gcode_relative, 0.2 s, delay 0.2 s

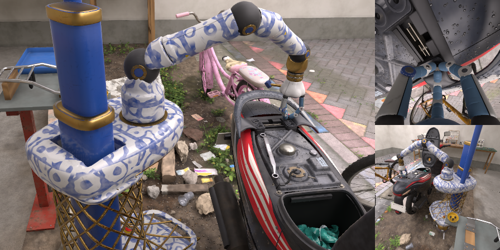R 533 -300 54, 0 0 -100, 99 -14 0, 7, tips 0 -12 146, 10 5 145, -10 6 145. Base. Camera -696 -799 705, 68 55 -49, 64 -77 3

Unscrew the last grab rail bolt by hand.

G91 G1 X-0.8 Y0.8 Z0.9 A-0.2 B-0.1 C25.8 S0.0
M100 (middle) -1.0 -0.9 0.8
